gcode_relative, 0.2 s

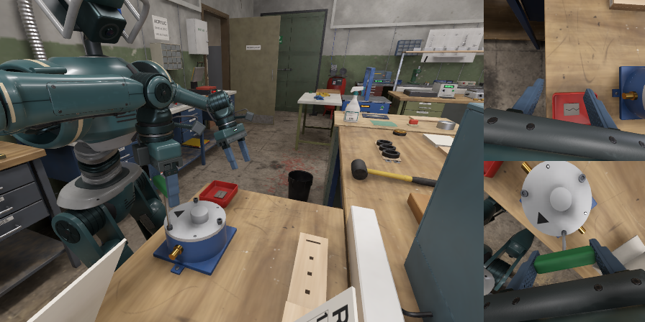R 314 -235 185, 0 -2 -100, 76 -65 1, 79. L 429 64 132, 37 -17 -91, -41 -91 0, 66. Base. Camera 545 -623 443, -15 90 -40, 99 16 0

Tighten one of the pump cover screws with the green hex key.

T1 G91 G1 X-0.4 Y-1.4 Z-0.2 A-0.1 B-0.5 C-23.7 S69.6
